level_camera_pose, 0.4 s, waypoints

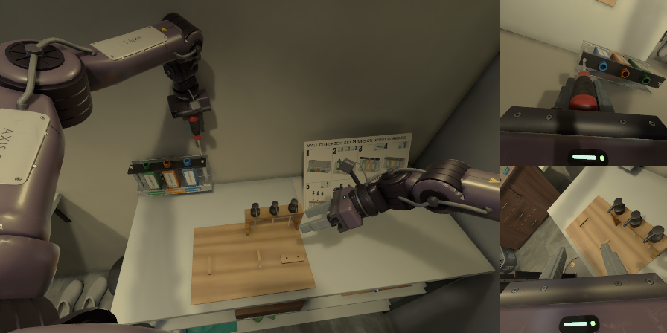R 143 502 284, -74 67 5, 40 38 83, 56. L -174 450 579, -1 100 7, -94 2 -34, 29. Base. Head 16 47. Camera 810, 0 73 68, 100 0 0
R536626321426567505540538583056 L457613395499600507406502466029 B500500500 E500500

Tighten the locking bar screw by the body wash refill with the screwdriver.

L457613395499600508406502466000
